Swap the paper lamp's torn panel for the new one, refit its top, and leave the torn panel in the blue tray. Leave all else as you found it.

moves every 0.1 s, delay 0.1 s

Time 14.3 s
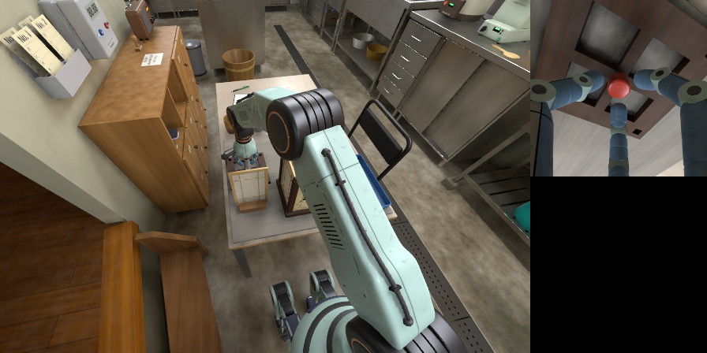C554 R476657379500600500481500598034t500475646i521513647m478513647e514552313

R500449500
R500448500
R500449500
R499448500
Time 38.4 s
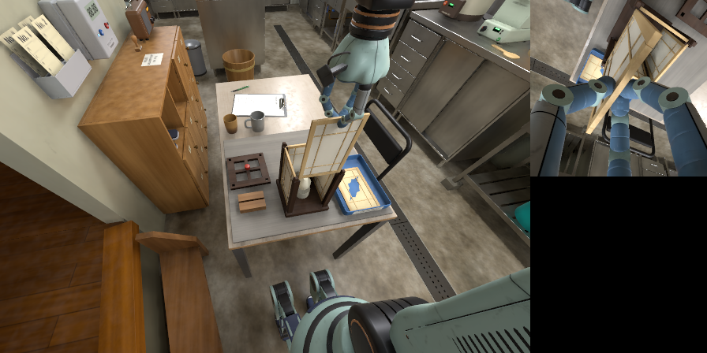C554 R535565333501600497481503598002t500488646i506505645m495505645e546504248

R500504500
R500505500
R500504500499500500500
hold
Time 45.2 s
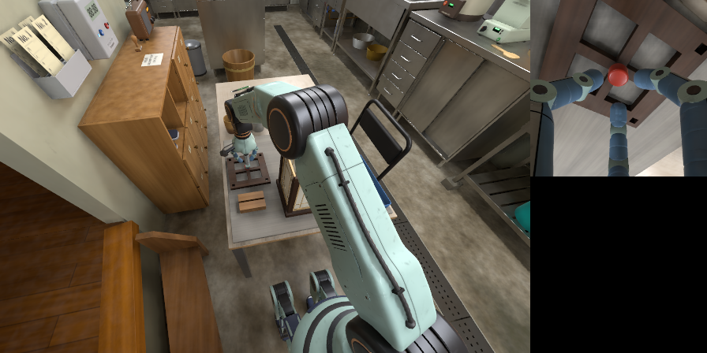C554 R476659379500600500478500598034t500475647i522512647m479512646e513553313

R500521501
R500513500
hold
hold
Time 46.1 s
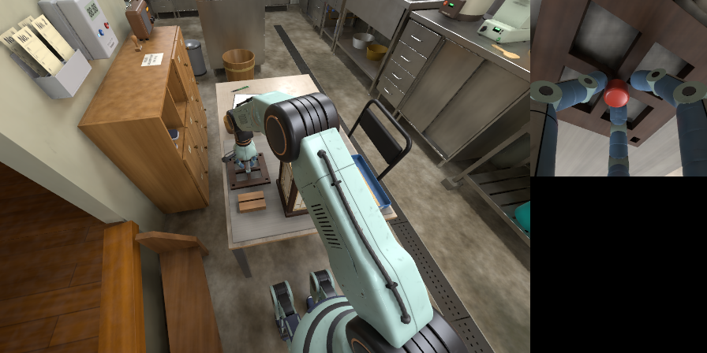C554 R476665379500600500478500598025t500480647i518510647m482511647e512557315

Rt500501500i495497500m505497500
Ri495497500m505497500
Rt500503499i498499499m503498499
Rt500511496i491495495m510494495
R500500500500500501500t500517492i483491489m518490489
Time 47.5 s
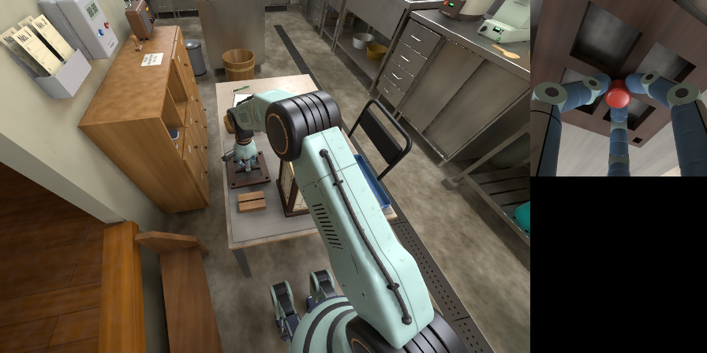C554 R476661379499600500478500598018t500483647i514508646m485509647e513554314

R500453500i484491491m517489490
R500446500500501500500t500515492i482490489m519487488
R500445500t500517491i480489487m521486486
R499445500t500518491i479488487m522486486
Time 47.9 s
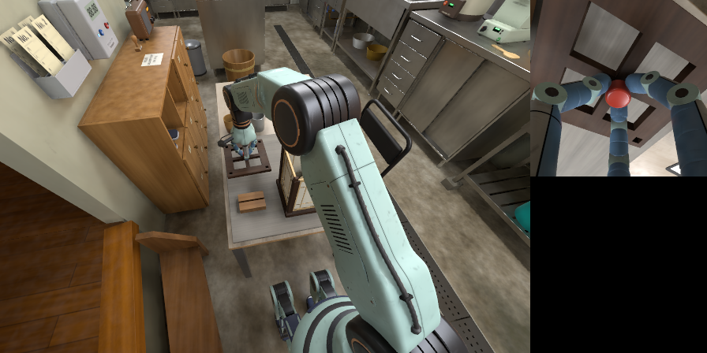C554 R476638379499600500479499598018t500483647i514508646m485509647e516544308

R499445500
R500445500500501499500
R501445500
R504446499
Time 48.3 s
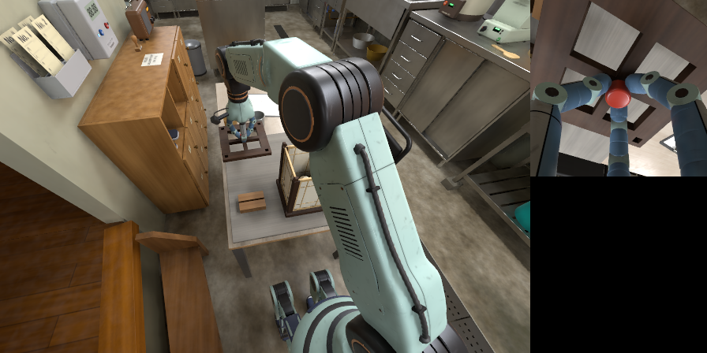C554 R476614379500600501480499598018t500483647i514508646m485509647e518537304

R509448495
R523460487
R536474480
R545487475
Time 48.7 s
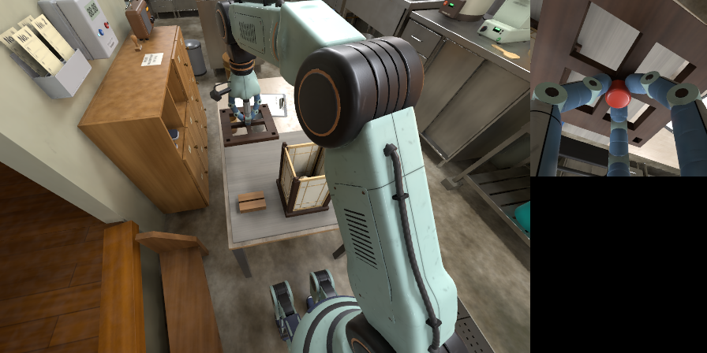C554 R486597374500600501480499598018t500483647i514508646m485509647e525527296

R548497473499501500500
R548501473
R548501474
R548501473
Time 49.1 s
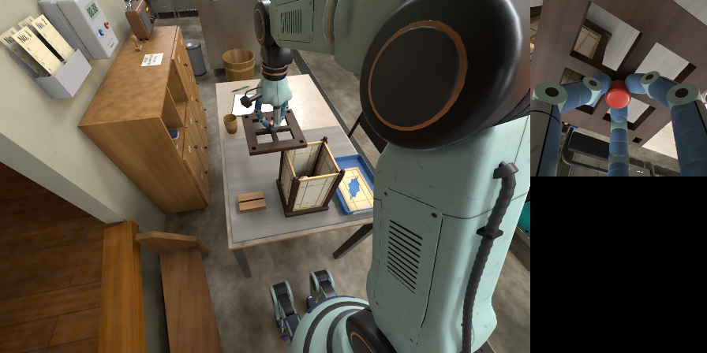C554 R507596363499600501481499598018t500483647i514508646m485509647e536515282

R548501473m522485485
R548502473
R545504475
R532510482
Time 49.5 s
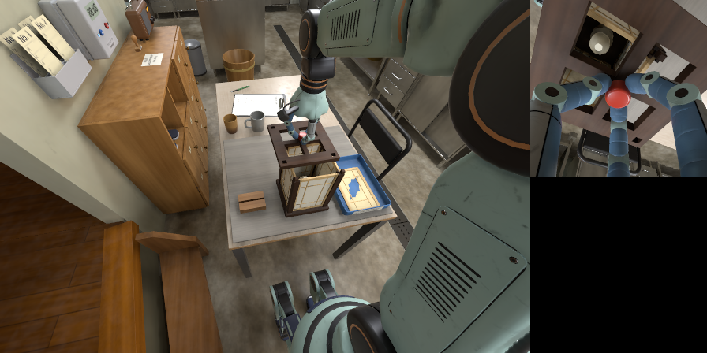C554 R528598351499600501481499598018t500483647i514508646m485509647e543509269

R516516491
R506512498
hold
hold
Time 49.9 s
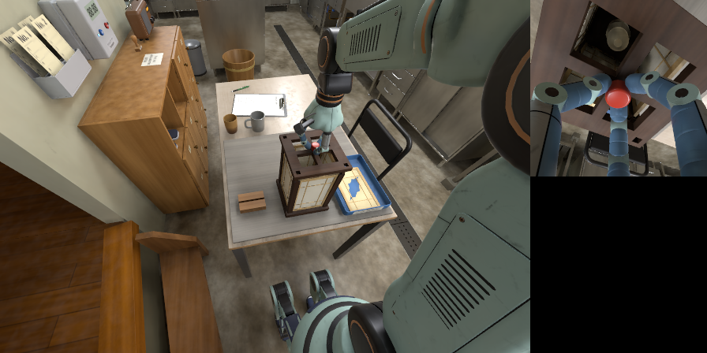C554 R532602349500600500481500598018t500483647i514508646m485509647e543509268

hold
R499502499500501499500
R499504498
R500505499
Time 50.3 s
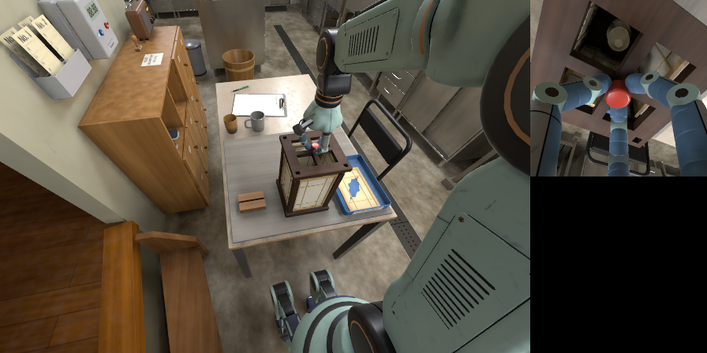C554 R532603348501600500482500598018t500483647i514508646m485509647e543509268

R500506500
R500506500
R500506500
R500506500
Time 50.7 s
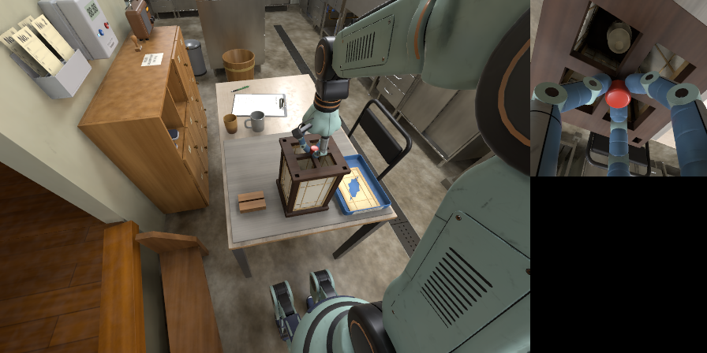C554 R532606348501600500482500598018t500483647i514508646m485509647e543509269

R500506500
hold
R500501500
hold
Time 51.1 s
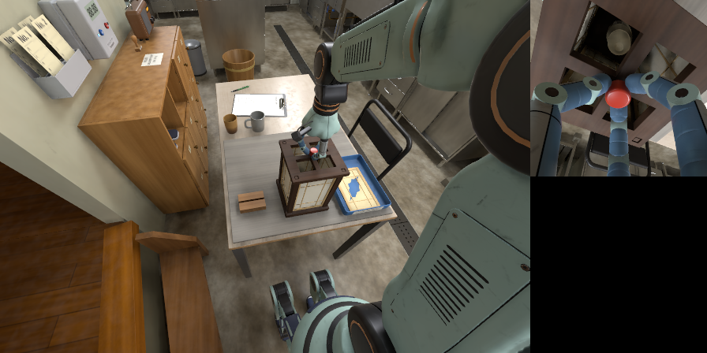C554 R532608348501600500482500598019t500483647i514508646m484509647e543509270

hold
Rt500509496i489494494m511492494
Rt500501500i499500500m501500500
Rt500498500i502501500m498501500
Rt500496500i503502500m497502500
Rt500490499i509505499m492504499
Rt500477499i521512499m480511499
Rt500476500i522513500m479512500
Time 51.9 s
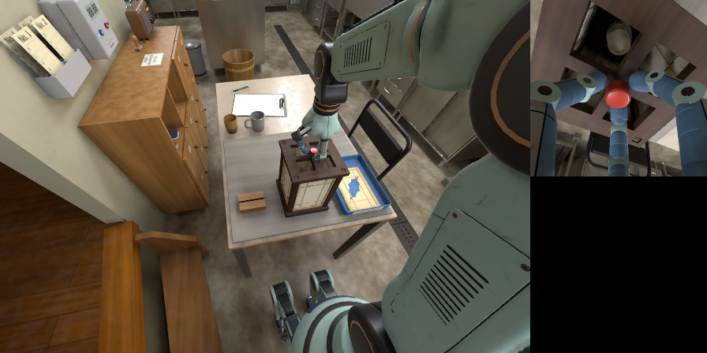C554 R532608348501600500482500598031t500476647i520511646m479512647e543509270

Rt500483500i516509500m485509500
hold
hold
Rm499500500
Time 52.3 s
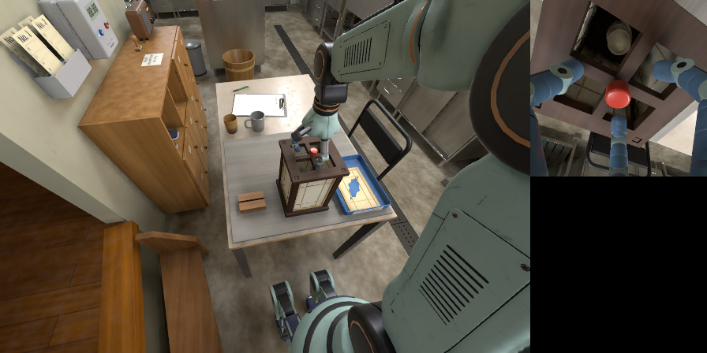C554 R532608348501600500482500598074t500455647i539522646m461523647e543509270

hold
R500494500
R500482500
R501470495
R502461487
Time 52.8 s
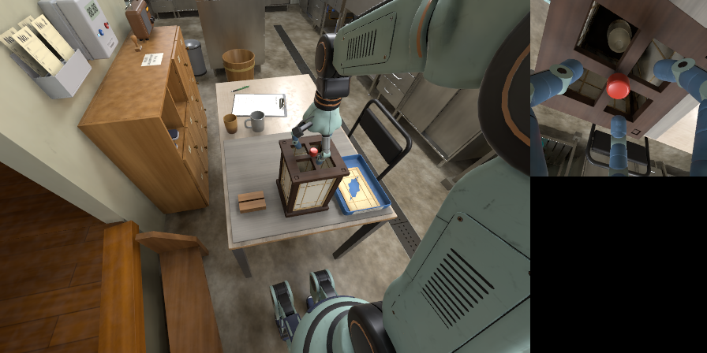C554 R532600348501600500482500598074t500455647i539522646m461522647e543508266

R504459479
R505461472
R505469473
R504477479
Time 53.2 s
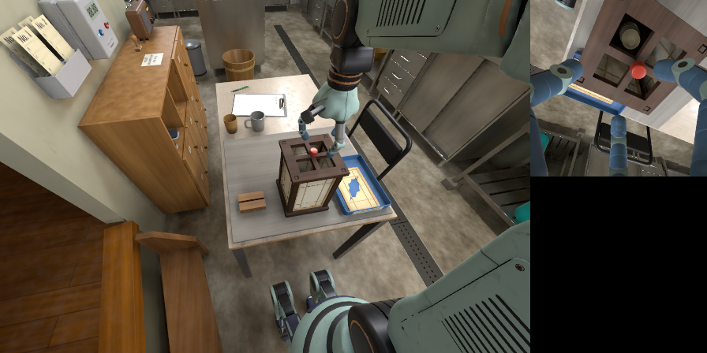C554 R534584337500600501482499598074t500455647i539522646m461522647e545505252

R502487487
R501495495
hold
hold
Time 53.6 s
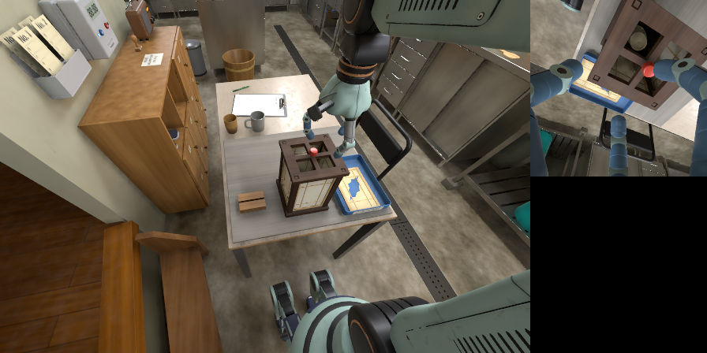C554 R535580334501600500481500598074t500455647i539522646m461522647e546504248

R500500500
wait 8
R500500500500501500500
hold
hold
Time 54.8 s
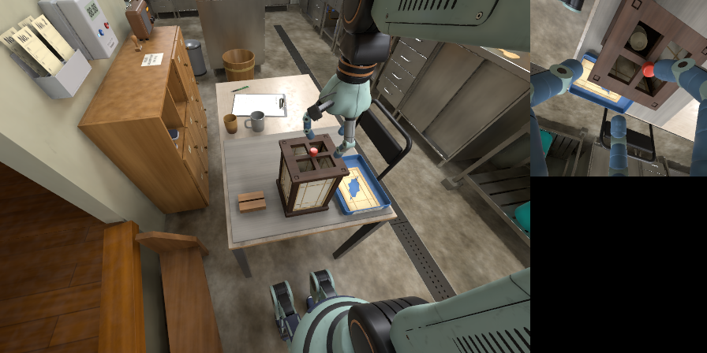C554 R535580334501600500482500598074t500455647i539522646m461522647e546504248

hold
hold
hold
hold
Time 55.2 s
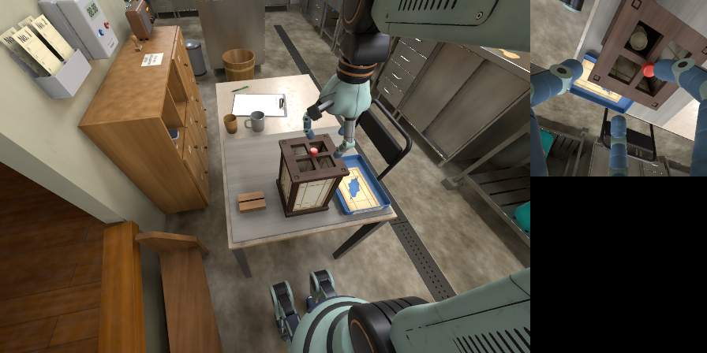C554 R535580334501600500482500598074t500455647i539522646m461522647e546504248

done
